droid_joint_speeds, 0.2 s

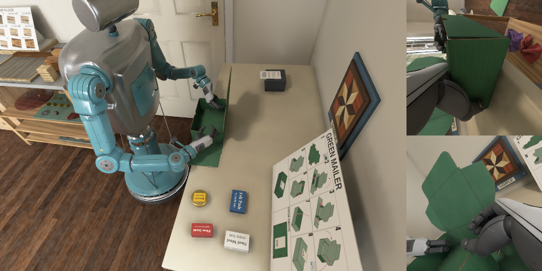R joints 7 20 -13 95 112 -43 -19, 454 -75 816, -6 99 -14, 98 8 19, 21, tips 18 31 124, 21 66 125, 4 67 125. L joints 6 19 -15 121 34 -56 -78, 481 144 770, 71 9 -70, -12 99 1, 9, tips 16 -36 122, 21 -60 124, 4 -60 123. Torso joints 240. Base. Camera 665 -751 1561, -22 63 -74, 97 23 -10

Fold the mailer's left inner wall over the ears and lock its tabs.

[0.00, 0.00, 0.00, 0.00, 0.00, 0.00, 0.00, 0.75, 0.000, 0.000, 0.000, 0.000, 0.000, 0.000, 0.000, 0.000, 0.000, 0.00, 0.00, 0.00, 0.00, 0.00, 0.00, 0.00, 1.00, 0.000, 0.000, 0.000, 0.000, 0.000, 0.000, 0.000, 0.000, 0.000, 0.000, 0.000, 0.000, 0.00]
